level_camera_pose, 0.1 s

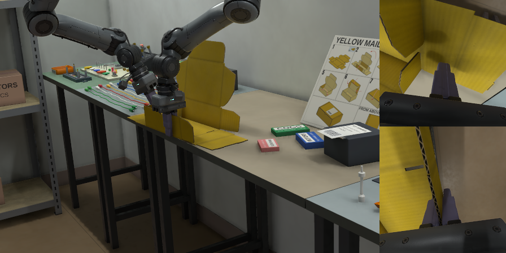R -93 491 1711, 1 100 1, -83 1 -55, 7. L -144 471 1949, 41 90 -11, -51 33 80, 0. Base. Camera 1327, -2 27 96, 100 7 0
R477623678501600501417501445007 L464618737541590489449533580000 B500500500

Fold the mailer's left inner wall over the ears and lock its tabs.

R477623677501600501417501444005 L452615739549587505449524583000
